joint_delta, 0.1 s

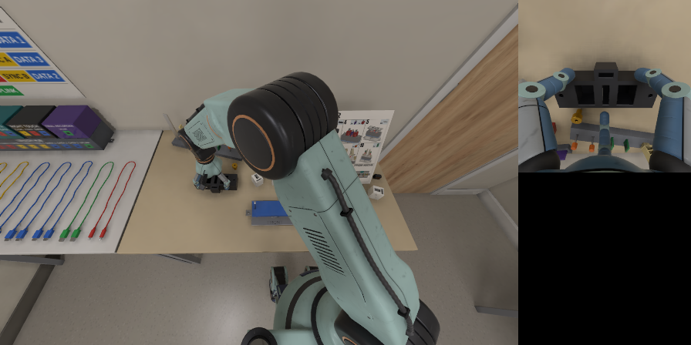R joints -43 39 89 -7 47 -10, 388 385 52, -1 0 -100, 53 85 -1, 96, tips 0 -56 147, 49 28 146, -49 28 147. Torso joints 280. Base. Head 0 58. Camera 41 210 666, 53 0 -85, 0 -100 0

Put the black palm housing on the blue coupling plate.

R500518501493477507501t500500500i501499500m500501500 B500500500
